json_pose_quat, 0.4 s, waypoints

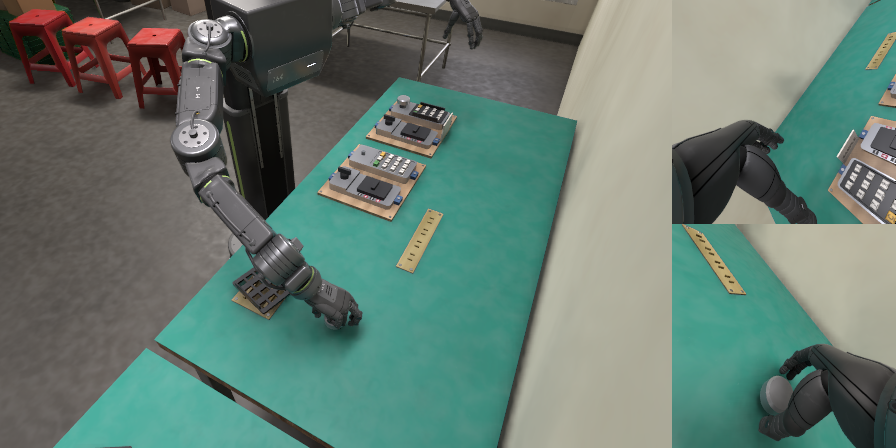R 659 -356 32, 0 0 -100, 80 60 0, 56, tips 13 5 104, 20 74 105, 5 74 105, -8 34 55, -18 33 50. L 328 464 264, 0 0 -100, -100 0 0, 81, tips 13 10 103, 18 -89 104, 3 -90 105, -11 -90 102, -24 -88 86. Base. Camera 985 -664 763, -50 48 -72, 69 73 0
{"right": {"position": [0.659, -0.356, 0.032], "rotation": [0.001, 0.449, 0.894, -0.001], "gripper": 0.056, "thumb": [0.013, 0.005, 0.104], "index": [0.020, 0.074, 0.105], "middle": [0.005, 0.074, 0.105], "ring": [-0.008, 0.034, 0.055], "little": [-0.018, 0.033, 0.050]}, "left": {"position": [0.328, 0.464, 0.264], "rotation": [0.001, 0.707, -0.707, 0.000], "gripper": 0.081, "thumb": [0.013, 0.010, 0.103], "index": [0.018, -0.089, 0.104], "middle": [0.003, -0.090, 0.105], "ring": [-0.011, -0.090, 0.102], "little": [-0.024, -0.088, 0.086]}, "base": [0.000, 0.000, 0.000]}

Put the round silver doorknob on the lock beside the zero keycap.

{"right": {"position": [0.659, -0.356, 0.031], "rotation": [0.001, 0.443, 0.897, -0.002], "gripper": 0.046, "thumb": [0.013, 0.012, 0.104], "index": [0.020, 0.067, 0.105], "middle": [0.005, 0.069, 0.105], "little": [-0.017, 0.033, 0.049]}}
